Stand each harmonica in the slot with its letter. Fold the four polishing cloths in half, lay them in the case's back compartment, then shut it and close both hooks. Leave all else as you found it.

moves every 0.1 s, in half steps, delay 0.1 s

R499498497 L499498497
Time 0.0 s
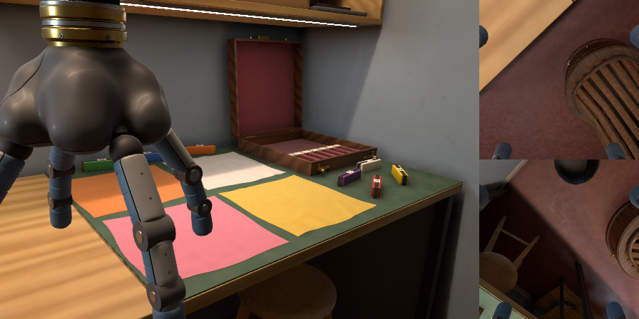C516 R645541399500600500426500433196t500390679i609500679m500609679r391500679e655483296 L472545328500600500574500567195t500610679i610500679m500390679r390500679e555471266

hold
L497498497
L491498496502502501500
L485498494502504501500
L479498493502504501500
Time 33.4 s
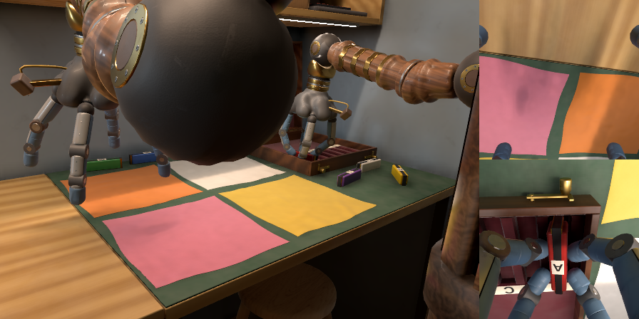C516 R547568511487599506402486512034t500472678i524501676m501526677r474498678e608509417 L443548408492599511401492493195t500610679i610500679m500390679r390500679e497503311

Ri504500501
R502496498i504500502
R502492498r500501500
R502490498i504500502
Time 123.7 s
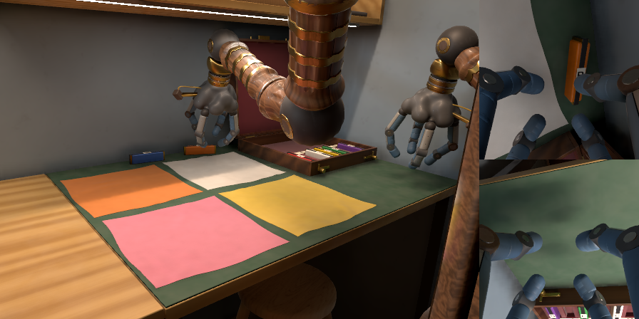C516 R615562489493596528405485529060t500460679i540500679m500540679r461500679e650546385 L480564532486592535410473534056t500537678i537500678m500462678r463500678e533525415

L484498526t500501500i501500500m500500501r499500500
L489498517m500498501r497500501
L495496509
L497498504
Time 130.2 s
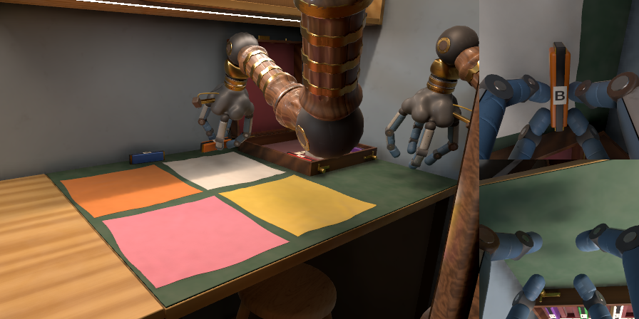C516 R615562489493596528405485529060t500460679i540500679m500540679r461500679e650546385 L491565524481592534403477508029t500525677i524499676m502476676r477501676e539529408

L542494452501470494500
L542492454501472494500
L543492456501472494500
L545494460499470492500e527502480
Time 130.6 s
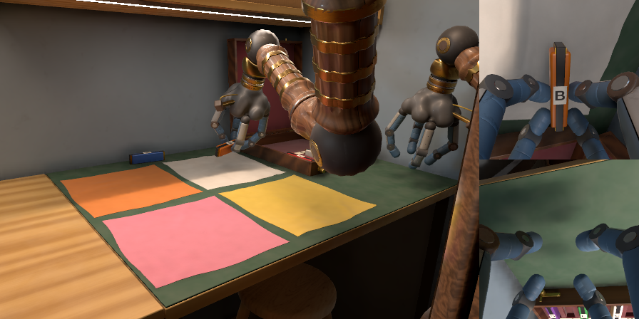C516 R614562489493596528405485529060t500460679i540500679m500540679r461500679e650546385 L500563514478592531403482486029t500525677i524499676m502476676r477501676e544533399

L548492465499470492500i492507496m493508496r507493497
L549492471497470491500
L548494475498472490500
L550492477500472490500
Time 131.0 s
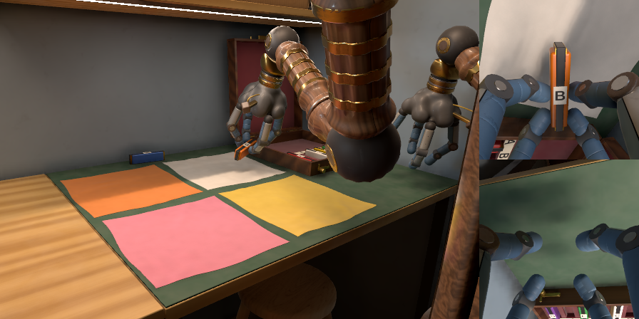C516 R615562489493596528405485529060t500460679i540500679m500540679r461500679e650546385 L511562507477594526408488464029t500525677i524499676m501476676r477501676e549534394

L552490478500470490500
L550490479498472490500
L550492479497472491500e536486502
L548494479499472492500e536486500
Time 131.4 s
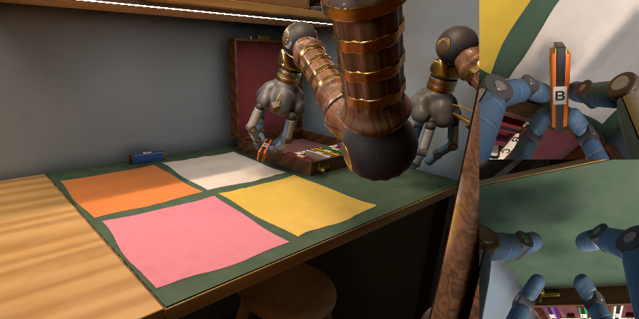C516 R614562489493596528405485529060t500460679i540500679m500540679r461500679e650546385 L522560502479595521417494444029t500525677i524499676m501476676r477501676e555533393

L549492481500472490500
L550490479500472490500i492508496m492508496r508492496
L550492479498472490500
L549492483498472490500
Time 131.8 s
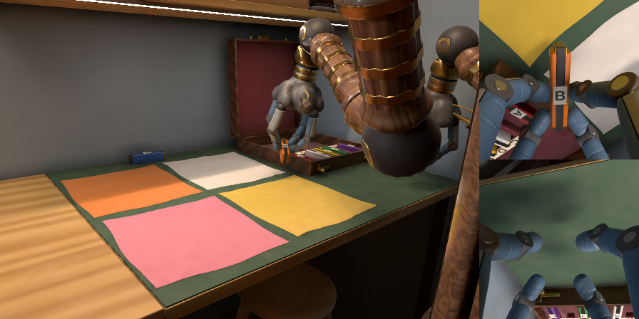C516 R615562489493596528405485529060t500460679i540500679m500540679r461500679e650546385 L534559498482597517431500428029t500525677i524499676m501476676r477501676e562531391

L547494487499472492500
L544496493499472492500
L540496502497472491500
L538498516495472491500e536462528
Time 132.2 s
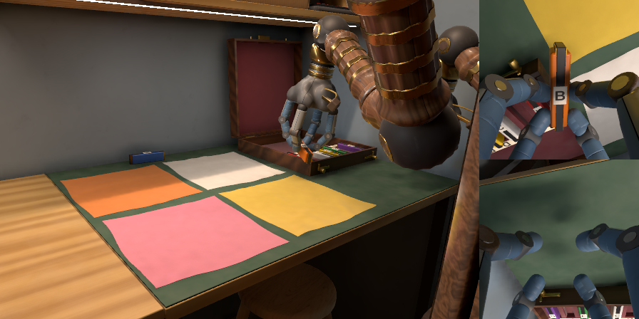C516 R615562489493596528405485529060t500460679i540500679m500540679r461500679e650546385 L544558496485598512449503414029t500525677i524499676m501476676r477501676e568527391

L536502526495472491500e535456536
L536504532495474491500e526456538
L531502533497474491500e520458540
L527502533497474491500
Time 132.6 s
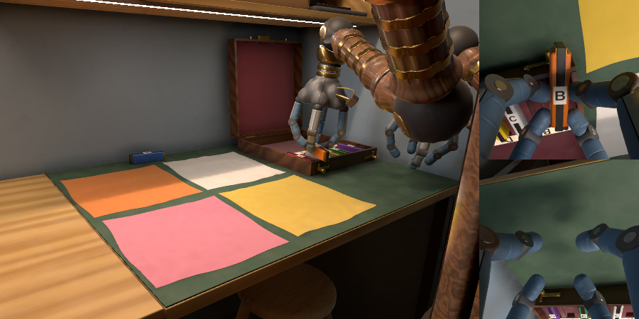C516 R615562489493596528405485529060t500460679i540500679m500540679r461500679e650546385 L553560502490599506469502405029t500525677i524499676m501476676r477501676e575519398

L526502528497476493500
L521500521499482496500
L516500515501486496500
L507500509501492496500
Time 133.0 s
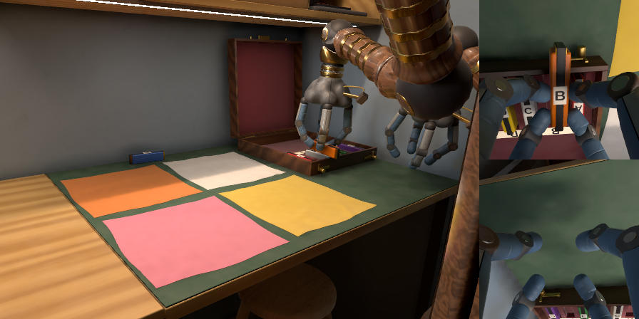C516 R614562489493596528405485529060t500460679i540500679m500540679r461500679e650546385 L558560508493600502485501401029t500525677i524499676m501476676r477501676e578511405

L504500503500496498500
hold
L500496498
hold
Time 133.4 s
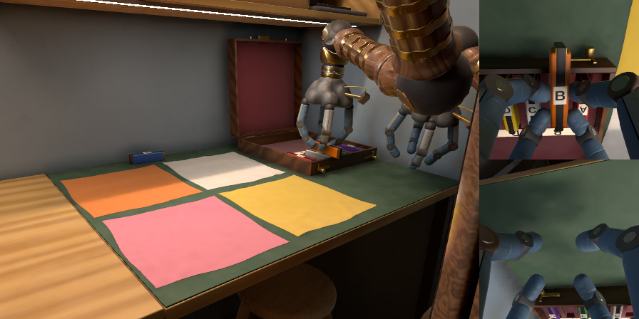C516 R614562489493596528405485529060t500460679i540500679m500540679r461500679e650546385 L559561509494600501488501401029t500525677i524499676m501476676r477501676e578509407

hold
hold
L498500500
L496500501
L493500503498500498500
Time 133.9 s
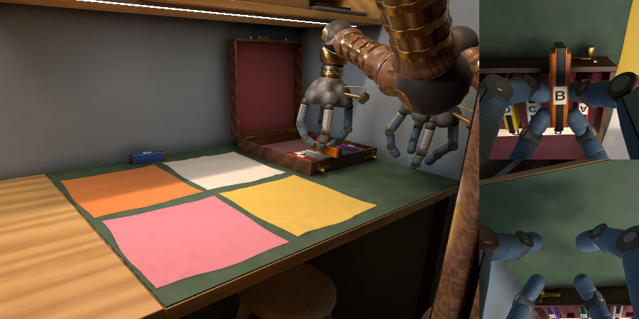C516 R614562489493596528405485529060t500460679i540500679m500540679r461500679e650546385 L559561510494600502488501401029t500525677i524499676m501476676r477501676e578509407

L493500505496498497500
L493500507496498497500
L491500505
L491502505498500498500
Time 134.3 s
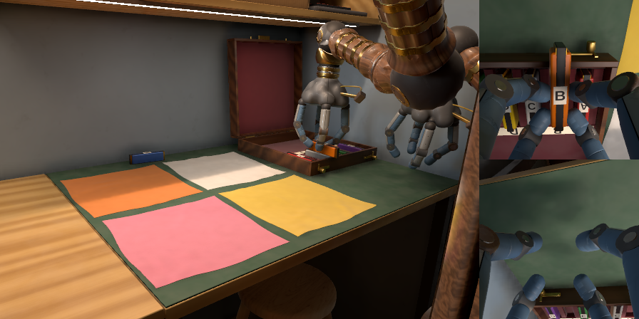C516 R614562489493596528405485529060t500460679i540500679m500540679r461500679e650546385 L558561512496600499489499401029t500525677i524499676m501476676r477501676e577508410

L493502505499498496500
L491500507
L491500507498500498500
L493500505498500498500
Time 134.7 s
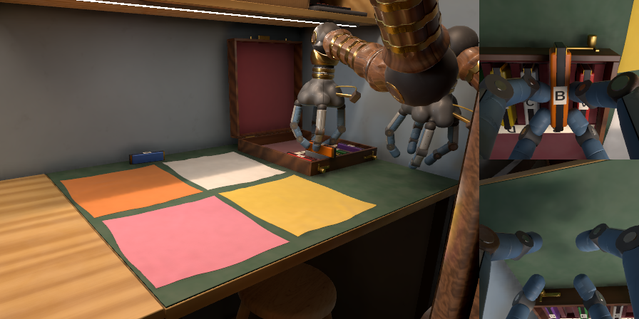C516 R614562489493596528405485529060t500460679i540500679m500540679r461500679e650546385 L556562513498600498490498401029t500525677i524499676m501476676r477501676e575507412

L493500505498498498500
L491500507
L491500507498500498500
L493500505
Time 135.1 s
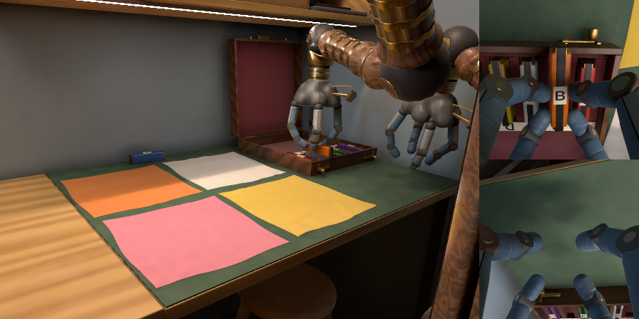C516 R614562489493596528405485529060t500460679i540500679m500540679r461500679e650546385 L554563515499600496490496401029t500525677i524499676m501476676r477501676e574505415

L493500507
L493498507500500500500
L493498505
L493500505
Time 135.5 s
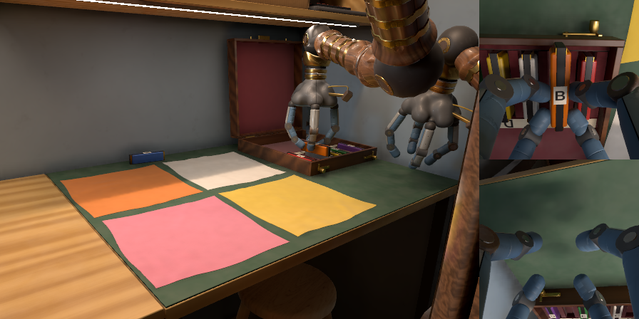C516 R614562489493596528405485529060t500460679i540500679m500540679r461500679e650546385 L553563517500600495490495401029t500525677i524499676m501476676r477501676e572504418

L491500507500500498500
L491498507
L493500505
L495504505e498490512
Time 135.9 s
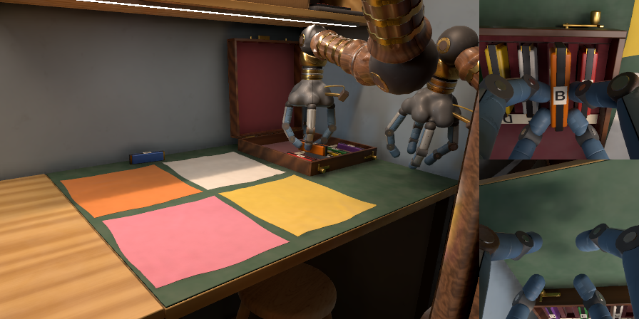C516 R614562489493596528405485529060t500460679i540500679m500540679r461500679e650546385 L552563519501600495490495401029t500525677i524499676m501476676r477501676e570503420

L495506503
L498506500502500502500
L499508496503500505500
L499508496504500503500
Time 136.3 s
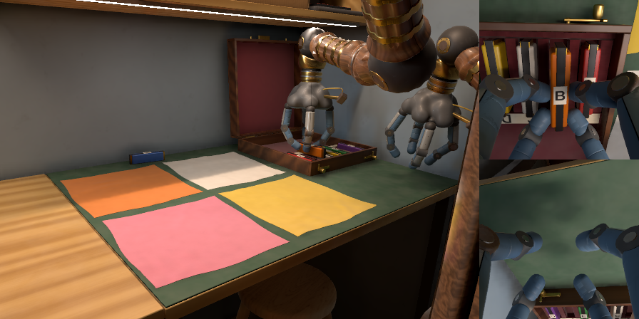C516 R614562489493596528405485529060t500460679i540500679m500540679r461500679e650546385 L551565520499600496490496401029t500525677i524499676m501476676r477501676e570502421

L501510496504500503500
L501506496
L501502496502500500500
hold
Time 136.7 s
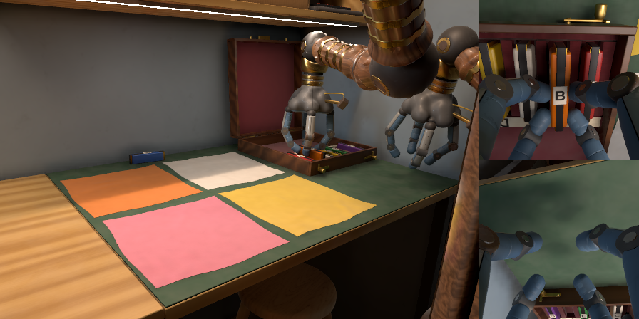C516 R614562489493596528405485529060t500460679i540500679m500540679r461500679e650546385 L551567520498600498490497401029t500525677i524499676m501476676r477501676e571504419

hold
L498498498
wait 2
L500500498
L500502498
L498504498
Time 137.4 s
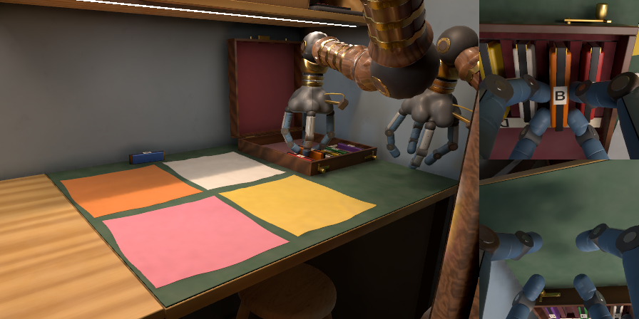C516 R614562489493596528405485529060t500460679i540500679m500540679r461500679e650546385 L551568520498600498490498400029t500525677i524499676m501476676r477501676e571504418

L498504498
L501502496
L501502496
hold
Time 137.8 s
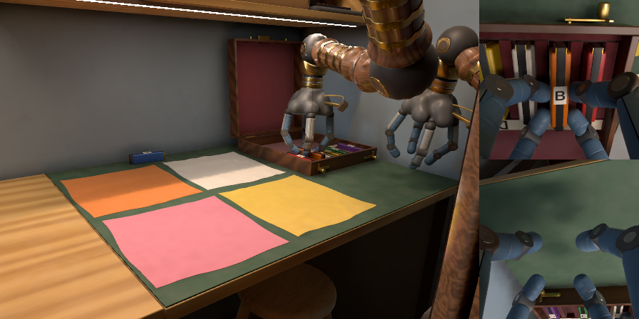C516 R614562489493596528405485529060t500460679i540500679m500540679r461500679e650546385 L551569520498600498490498400029t500525677i524499676m501476676r477501676e570505418

hold
Li493504497m493507497r507496497
Lt500498499i497503499m497503499r503497499
Lt500501500i501500500m500499500r499500500
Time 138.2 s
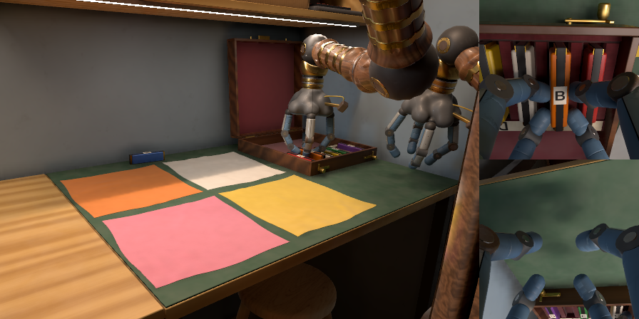C516 R614562489493596528405485529060t500460679i540500679m500540679r461500679e650546385 L551569520498600498490498401029t500525677i524499676m501476676r477501676e570505418

hold
Lt500502500i502501500m499498500r498500500
Lt500503500i503501500m499497500r497499500
Lt500503500i504501500m499497500r496499500
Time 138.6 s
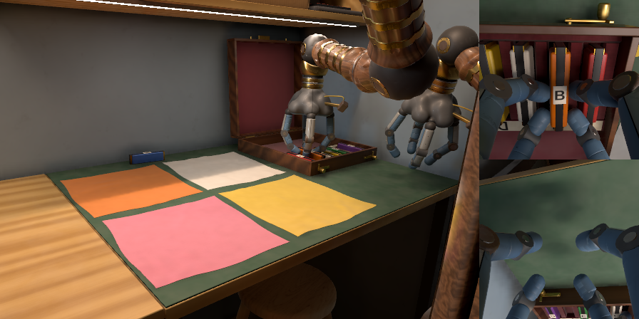C516 R614562489493596528405485529060t500460679i540500679m500540679r461500679e650546385 L551569520498600498490498401033t500527677i525499676m502475676r476501676e570505418

Lt500503500m499496500r496499501
Lr496499501
L498498498i503500501
Lr497500501
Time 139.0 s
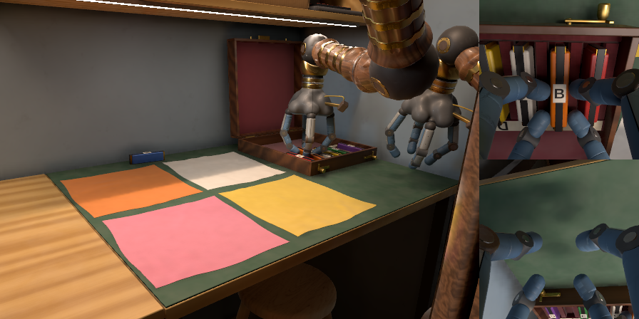C516 R614562489493596528405485529060t500460679i540500679m500540679r461500679e650546385 L551569520498600498490498400038t500529677i527500675m501472676r473500676e570505418

Lm500498501r497500501
L500498498m501498501
Li502500501
L498498498r498501501
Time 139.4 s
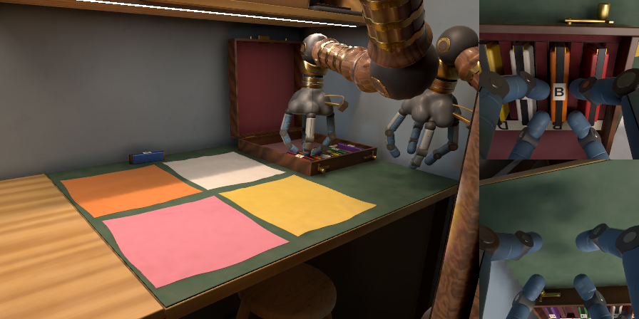C516 R614562489493596528405485529060t500460679i540500679m500540679r461500679e650546385 L551569520498600498490498400039t500530677i528500676m501471676r472500676e570505418

Lt500499500
hold
hold
L500498498i501499501m501499501r499501501
L500496498
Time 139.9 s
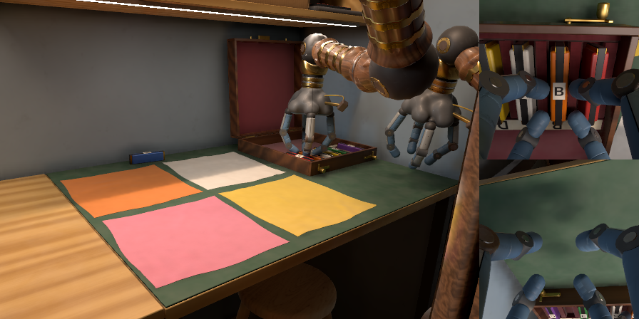C516 R614562489493596528405485529060t500460679i540500679m500540679r461500679e650546385 L551569520498600498490498401039t500529677i529500676m501471676r472500676e570505418

L500492498
L499486496
L499482494i499500499m500501499r501500499
L501478492502502502500t500502501i500500499m499500500r499500500
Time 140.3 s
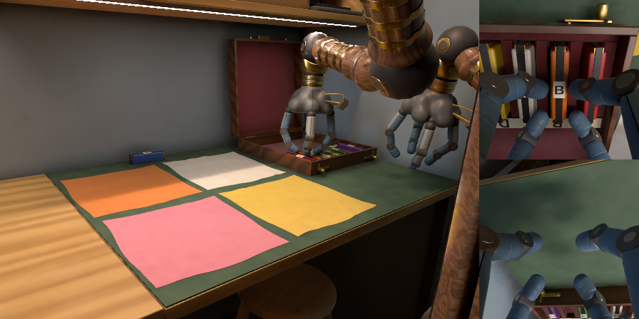C516 R614562489493596528405485529060t500460679i540500679m500540679r461500679e650546385 L551567520498600498490498401039t500529677i529499677m502470677r471501677e571505418

L502480484504504503500t500503501i502501501m499497501r497499501
L504484472506506503500t500505502i505501502m499495502r495499502
L508490461505508505500t500505501i506501502m499494501r495499501
L509492453507510507500m499496501r496500501e518532448
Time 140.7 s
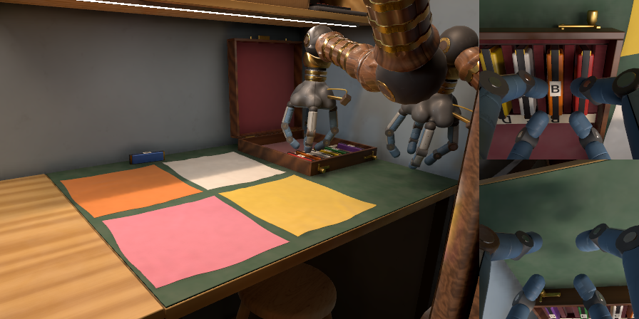C516 R614562489493596528405485529060t500460679i540500679m500540679r461500679e650546385 L552564517496600501487500401044t500532678i531500677m501468678r469500678e573507414

L508496449509514507500t500503500i504500501m499496501r496500501e515538440
L510496447509514507500
L510496447509512507500t500503500i504500500m500497500r496500500
L510496449509512507500t500502500i502500500r498500500
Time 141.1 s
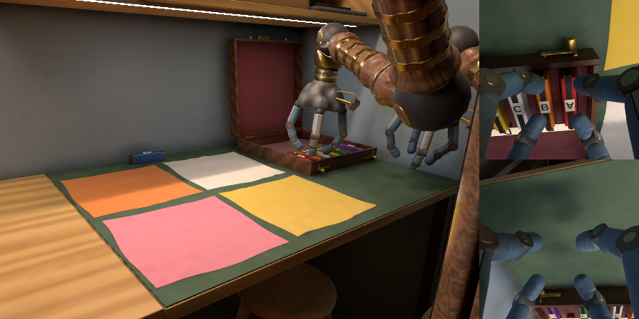C516 R615562489493596528405485529060t500460679i540500679m500540679r461500679e650546385 L554562506491599509478506403053t500537679i536500679m500464679r464500679e576516400

L509496457507510505500t500503500i503500500m500497500r497500500
L507496467503508505500m500498500
L503498478501506504500t500501500
L502498486
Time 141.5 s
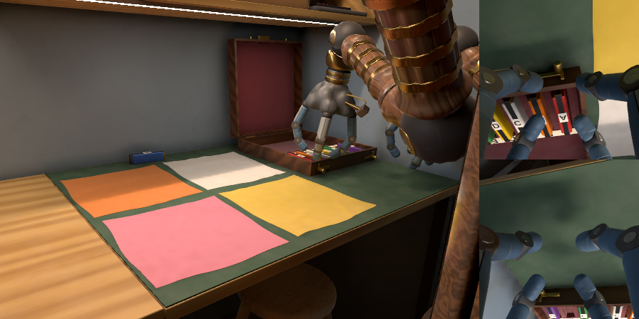C516 R614562489493596528405485529060t500460679i540500679m500540679r461500679e650546385 L556562497488598515470511405059t500540679i539500679m500461679r461500679e574525388

L501498492500502500500
hold
hold
hold
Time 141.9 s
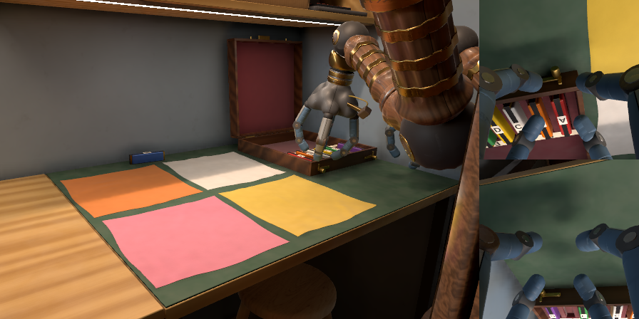C516 R614562489493596528405485529060t500460679i540500679m500540679r461500679e650546385 L556562496487598516468511406060t500540679i540500679m500460679r460500679e574526386

R500500498 L498500498e506494501
Re505488495 Le502488498
Re510474489 Le497484495
Re512466486 L498500498e493480493
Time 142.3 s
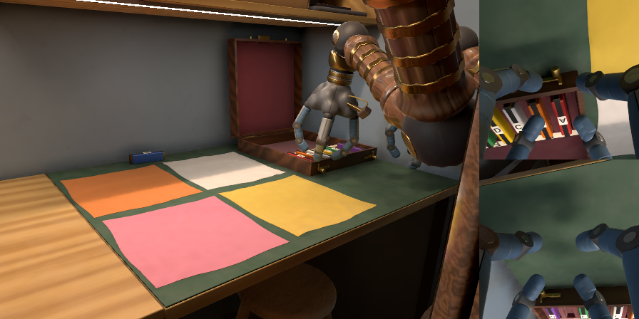C516 R615562489493596527405485529060t500460679i540500679m500540679r461500679e650545385 L556562496487598516468511406060t500540679i540500679m500460679r460500679e574525386

Re515460484 Le491476493
Re515458484 Le491474493
Re513458484 Le493472493
Re510460485 Le493474493
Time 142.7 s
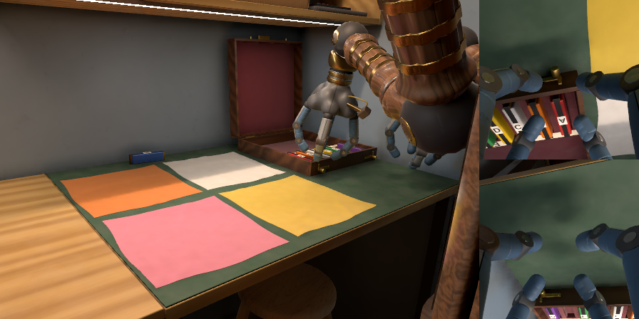C516 R615562489494596527405485529060t500460679i540500679m500540679r461500679e653536381 L556562496487598516468511406060t500540679i540500679m500460679r460500679e572520384

Re510466489 Le493478495
R498496498e507476493 L499498496e494484497
Re503486496 Le498490498
L500496498
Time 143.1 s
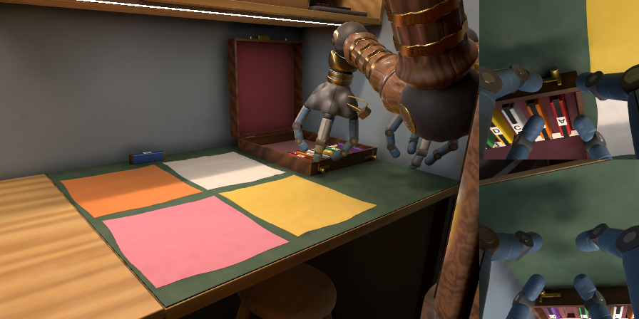C516 R615562490494596528405485529060t500460679i540500679m500540679r461500679e655529379 L556562496487598516468511406060t500540679i540500679m500460679r460500679e571515383

hold
hold
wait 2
L496496499
L492494501502500500500
